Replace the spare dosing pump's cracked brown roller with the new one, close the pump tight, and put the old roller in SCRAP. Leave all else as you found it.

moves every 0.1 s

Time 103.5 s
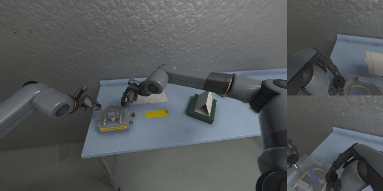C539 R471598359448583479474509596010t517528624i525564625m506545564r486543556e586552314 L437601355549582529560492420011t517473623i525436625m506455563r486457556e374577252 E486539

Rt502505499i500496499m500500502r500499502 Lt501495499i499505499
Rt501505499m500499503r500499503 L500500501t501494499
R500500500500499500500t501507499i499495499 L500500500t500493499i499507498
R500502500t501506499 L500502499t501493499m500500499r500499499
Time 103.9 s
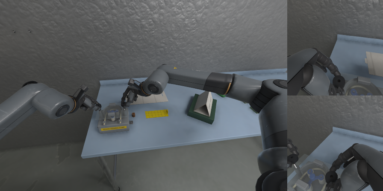C539 R471598359448583479474509596011t518527624i525565625m506544566r487542558e587553314 L437601355549582529560492420010t517473623i525436625m506456565r487458558e374577252 E486539

R500504500500498500500t501505499m500500501 L499504499499500500500
R499506501500498500500t501503499i500496499m500500501r500499501 L499504500t502494499i500506499
R499506501500498500500i500497499m500500502r500499502 L499505500499500500500
R500505500t501502499m500500503r500499503 L500506500t502495499i500505499m500500501r500501501
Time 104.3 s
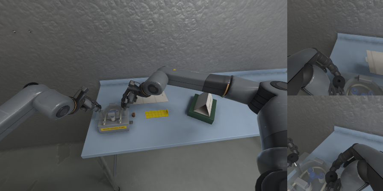C539 R471601359448583477471509595011t518527624i525565625m506544567r487541560e586554314 L437603355549583528560491420010t517473623i525436625m506456564r486457557e374578251 E486539

R501505500t500504499m500500503 L500505500t501496499m500500502r500501502
R501506500t500508498i499493498m500500501r500500501 L500507500i499504499m500500503
R500506501t501513497i499489497m500500498r500501498 L500509500r500501502
R499505501t502517496i499484495m500500497 L501509500t500495499i500506498
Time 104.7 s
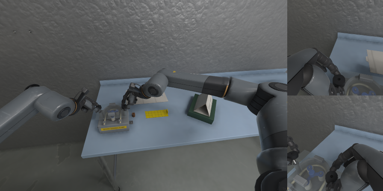C539 R471603359448583477471509595010t517527623i525564625m506544569r487541562e586555314 L437605355549582528560492420011t518473623i525435625m506456567r487458559e374578251 E486539

R500503500m500500497r500500497 Lt500494499i499508498
Rt502515496i499487496m500500497r500501497 Li499506498m500500499r500499499
Rt502513497i499489496m500500497 L500501500t501494499i500505499
Rt501510498i499491497r500501498 Lt501495499i500504499
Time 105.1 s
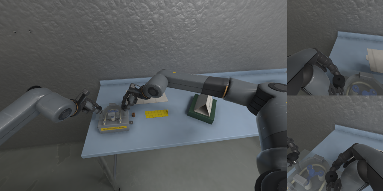C539 R471603359448582477471508595009t517528623i525564625m506544565r487542558e586555314 L437606355549583528560491420011t517473623i525436625m506456566r487458559e375579251 E486539

R500501500500502500500t501506499i499494499m500501498 L500501500500502500500m500500501r500500501
R500501499500509499500i499495499m500501500 L500501501500509500500e500502497
R501501498500514499500t502506499r500500501 L499501502499514500500t501496499
R500501498500516500500t501505499i499496499m500500502 L499501502499516500500t501495499i499505498
